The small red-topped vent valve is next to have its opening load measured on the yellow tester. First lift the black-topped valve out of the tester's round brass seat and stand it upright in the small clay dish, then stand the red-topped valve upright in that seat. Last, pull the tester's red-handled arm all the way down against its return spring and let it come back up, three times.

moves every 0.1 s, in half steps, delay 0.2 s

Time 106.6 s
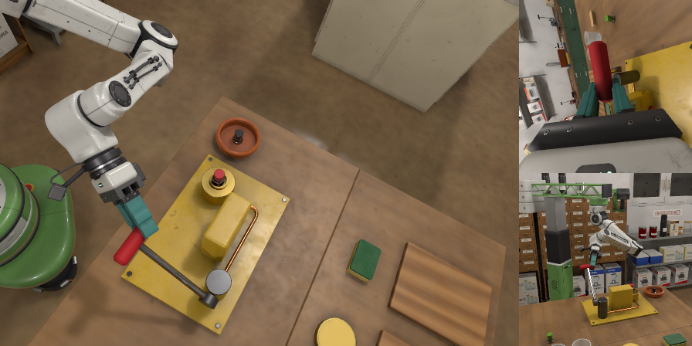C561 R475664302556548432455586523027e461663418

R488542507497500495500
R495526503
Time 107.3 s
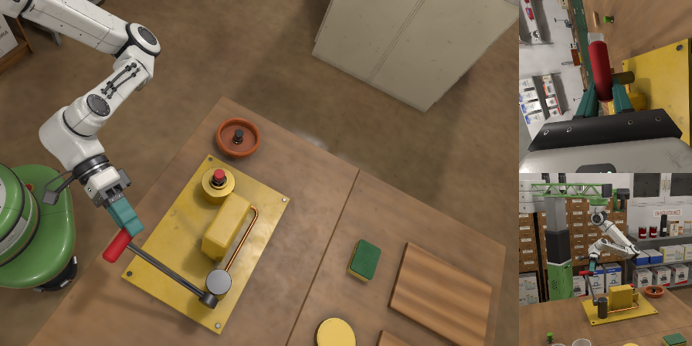C561 R469675305561537430465592518028e450673426

R541442480512500523500e565440452
R556430472512500523500e570426444
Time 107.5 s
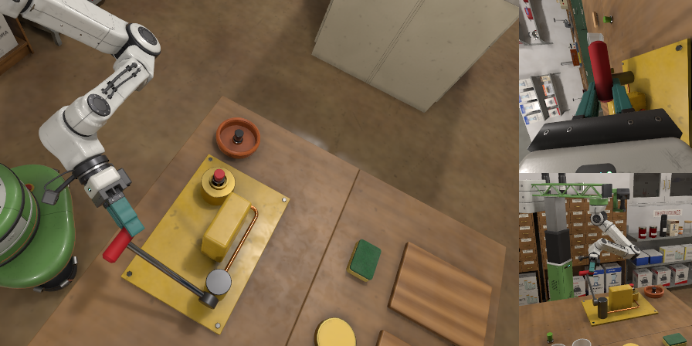C561 R469675305561537430465592518028e451672425

R566428467513500525500e568416441
R573434463513500525500e557416442
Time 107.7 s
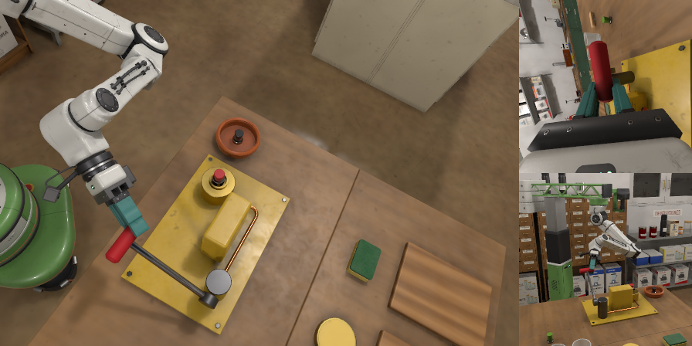C561 R471670304558544431458588522028e458666420

R580444459514500526500e547420443
R584452457514500526500e537426442
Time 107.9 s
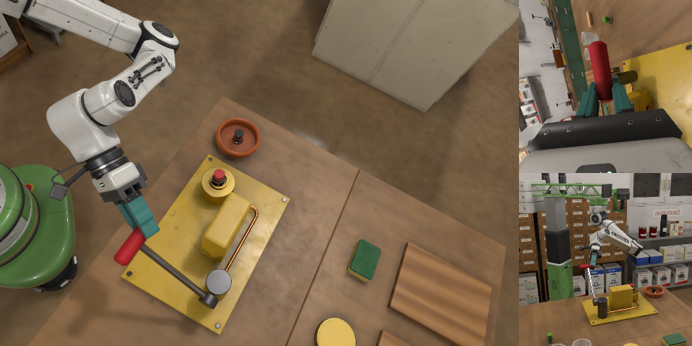C561 R478660300552555435448581527027e466657414

R587462455513500525500e529434439
R587472455513500525500e521440434
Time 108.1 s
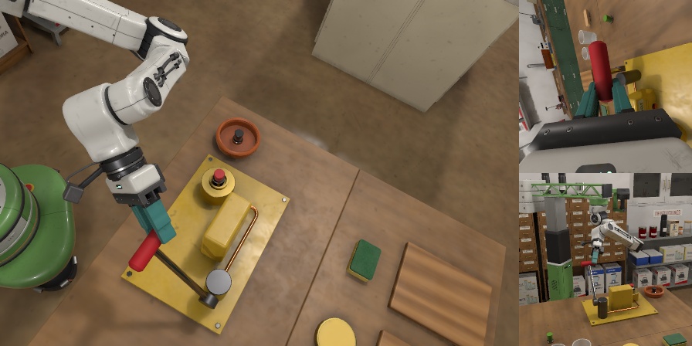C561 R486653296546564438440574531028e471648408

R580484459511500521500e513450436
R567492464509500518500e506460444
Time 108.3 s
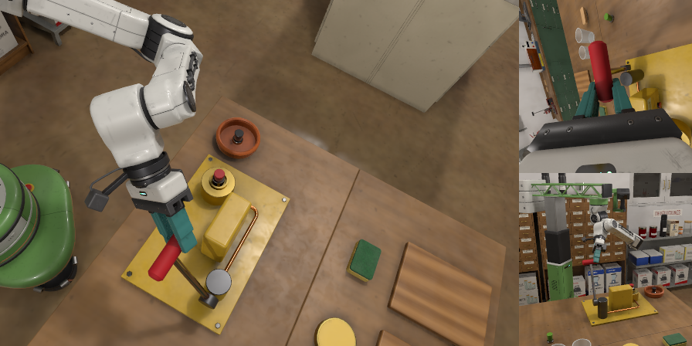C561 R495648291539571441433565535028e474640401

R548498474507502512500e502472458
R533502482504502507500e501482468
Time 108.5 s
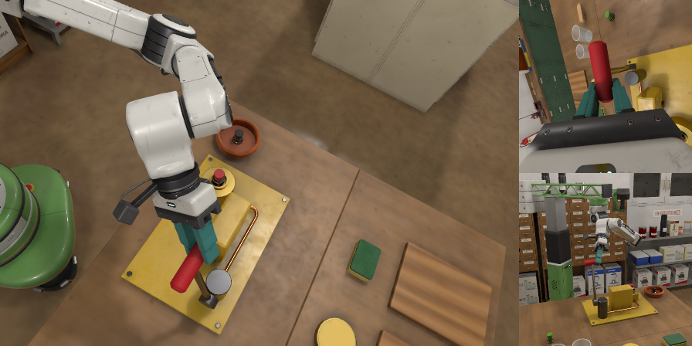C561 R504645287532577445427557537027e476634394

R519504490502502504500e500492487
R506504494
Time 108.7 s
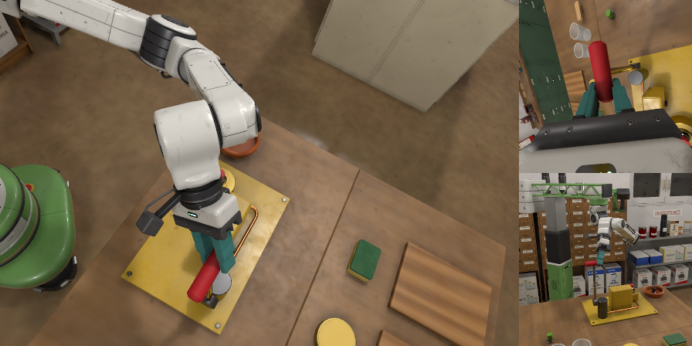C561 R509645284528580447424552539028e476631389

R481504508497502495500
R455508522493502488500
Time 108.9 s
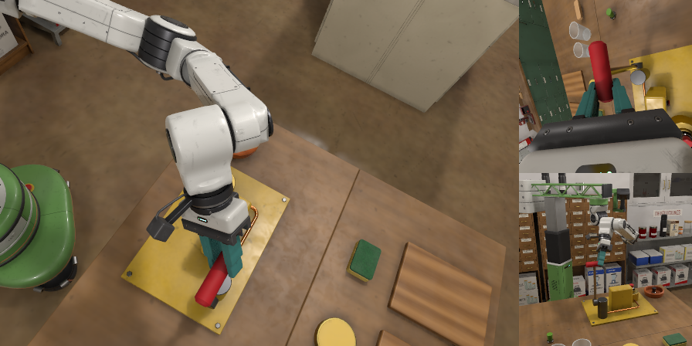C561 R512645283527581448423550540028e476629387

R430516535491502482500
R414526542490500478500
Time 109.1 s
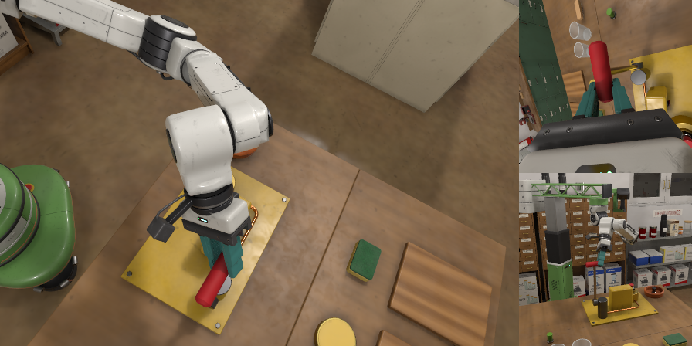C561 R511645283528580447424553539028e476630389

R411538545489500476500e481558567
R412548543489502476500
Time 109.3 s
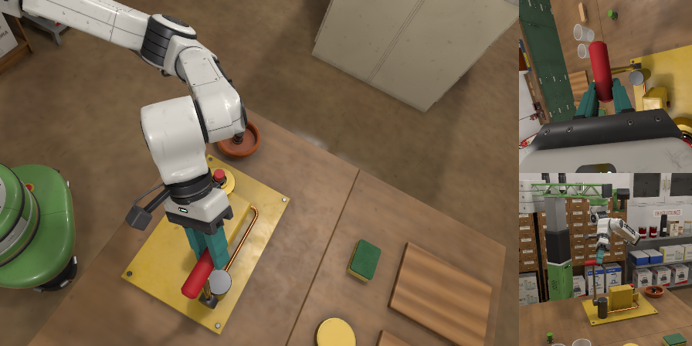C561 R506645286533576444428558537028e476635395

R418560542489502479500
R423570539489502479500e454580554
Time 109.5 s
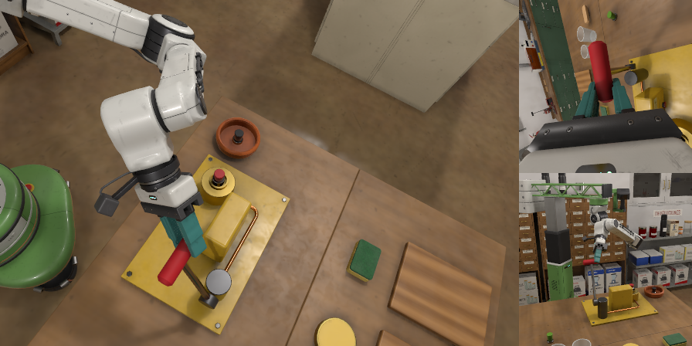C561 R495648292542568440436569533028e474641403

R432580534489500476500e446584556
R439586530489500476500e434586556
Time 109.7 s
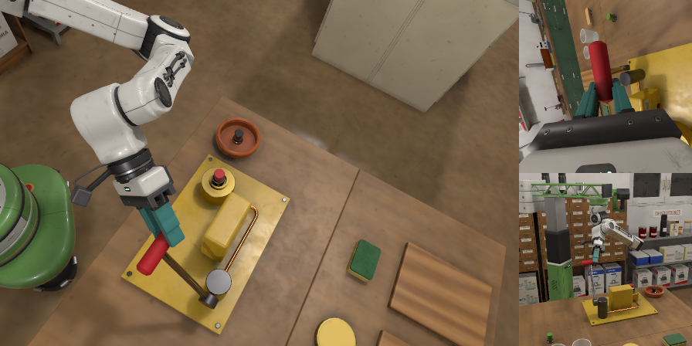C561 R486653296548560436443576529028e470649409

R452582526491500480500e433578552
R467574518493500483500e440562544
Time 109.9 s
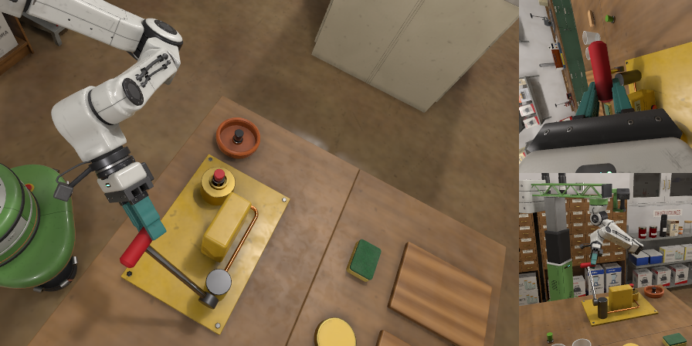C561 R480658299552554434448581527027e465658415

R479558511494500489500e453542532
R488542507497500495500
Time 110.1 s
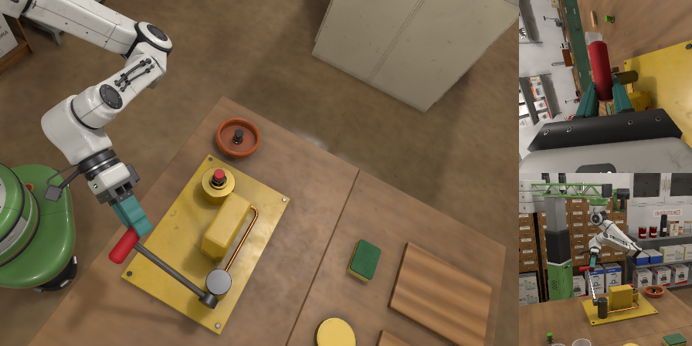C561 R472668303558544431458588521028e457667421

R495524503
R500514500501500502500
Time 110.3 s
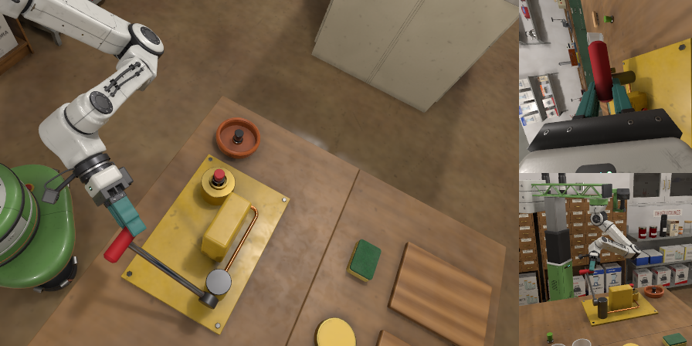C561 R470673305560538430464591519028e452672425

hold
hold
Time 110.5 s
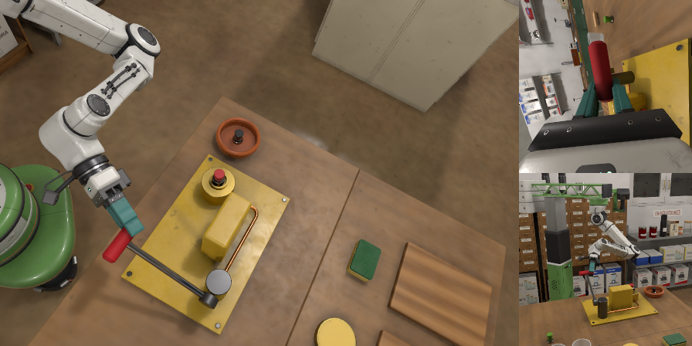C561 R469675305561537430465592518028e450673426

R511492494505500509500
R523468488509500516500e544464467
R541442480512500523500e567438451
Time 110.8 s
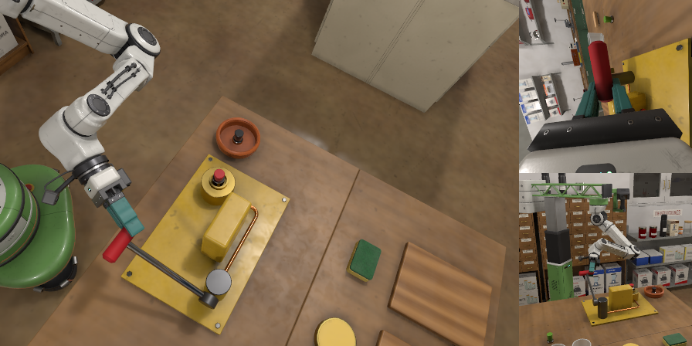C561 R469675305561537430465592518028e450673426

R556428472513500525500e572424443
R568426466513500525500e567416443
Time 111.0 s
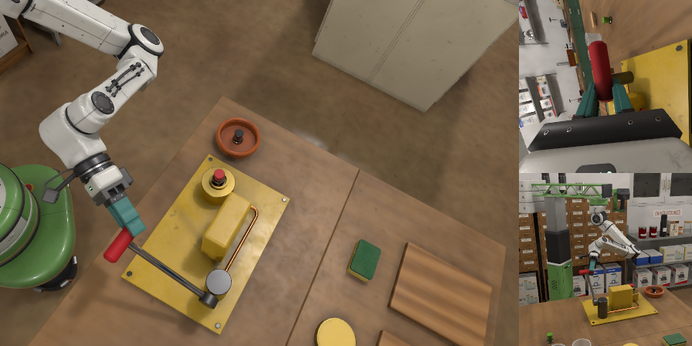C561 R470671304558543431459589521028e454670423

R577432461513500525500e557414442
R582444458514500526500e548420445
